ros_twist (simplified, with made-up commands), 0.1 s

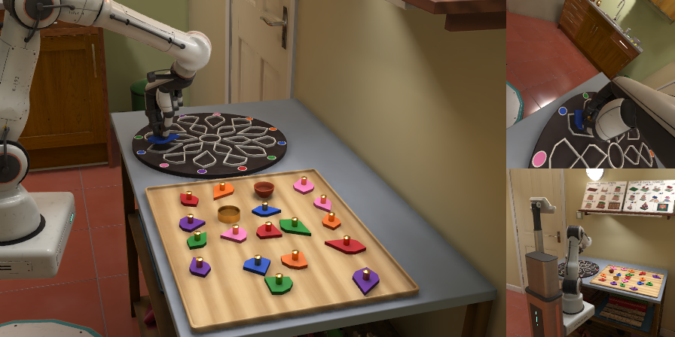R 408 343 70, -1 1 -100, -53 85 1, 4, tips 21 52 176, 34 76 178, 9 79 178, -14 60 82, -31 58 74. Base. Camera 508 -1400 789, 8 90 -43, 100 -8 2

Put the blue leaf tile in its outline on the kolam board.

twist: {linear: {x: 0.004, y: 0.000, z: -0.006}, angular: {x: 0.00, y: 0.00, z: 0.09}}
gripper: {position: 0.000}
thumb: {thumb_x: 0.000, thumb_y: 0.000, thumb_z: 0.000}
index: {index_x: 0.000, index_y: 0.000, index_z: 0.000}
middle: {middle_x: 0.000, middle_y: 0.000, middle_z: 0.000}
ring: {ring_x: 0.000, ring_y: 0.000, ring_z: 0.000}
little: {little_x: 0.000, little_y: 0.000, little_z: 0.000}
cmd_vel: {linear: {x: 0.000, y: 0.000}, angular: {z: 0.00}}
